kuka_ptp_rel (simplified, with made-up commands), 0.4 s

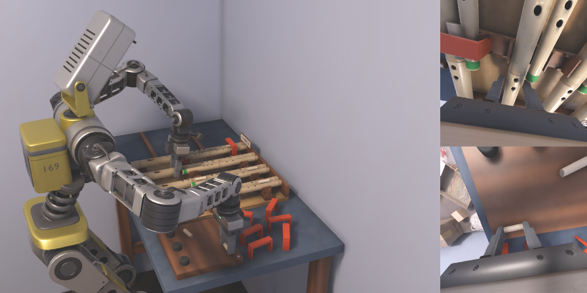R joints 103 83 -117 116 -95 76 -143, 349 -382 39, 0 0 -100, 7 100 0, 39. L joints 100 25 -113 103 -75 73 67, 374 77 53, -17 2 -98, -10 -100 0, 40. Torso joints 362. Base. Camera -226 -1457 988, 41 79 -45, 89 -46 0

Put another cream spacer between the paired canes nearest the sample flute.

R: PTP_REL {A1 1.89, A2 0.45, A3 2.31, A4 1.05, A5 1.79, A6 3.78, A7 3.04}
R: GRIP(33.0)
L: PTP_REL {A1 3.93, A2 1.55, A3 2.94, A4 0.79, A5 3.95, A6 4.24, A7 -0.77}
